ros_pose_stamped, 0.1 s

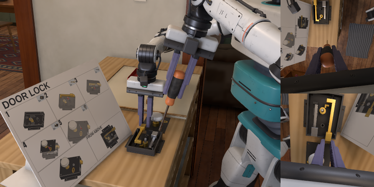R 448 -104 42, 1 0 -100, 89 -45 1, 16. L 425 131 266, 23 -7 -97, -93 29 -24, 29. Base. Camera 673 896 610, -18 -90 -40, -98 19 2
right_pose: {position: {x: 0.4479, y: -0.1042, z: 0.0417}, orientation: {x: 0.853, y: 0.522, z: 0.004, w: 0.001}}
right_gripper: {position: 0.0161}
left_pose: {position: {x: 0.4248, y: 0.1306, z: 0.2656}, orientation: {x: -0.590, y: 0.798, z: -0.098, w: 0.074}}
left_gripper: {position: 0.0288}
base: {forward: 0.0000, left: 0.0000, turn_left: 0.000}

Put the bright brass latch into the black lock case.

right_pose: {position: {x: 0.4470, y: -0.1047, z: 0.0416}, orientation: {x: 0.853, y: 0.522, z: 0.005, w: 0.000}}
right_gripper: {position: 0.0002}
left_pose: {position: {x: 0.4246, y: 0.1306, z: 0.2659}, orientation: {x: -0.589, y: 0.798, z: -0.098, w: 0.075}}
left_gripper: {position: 0.0014}
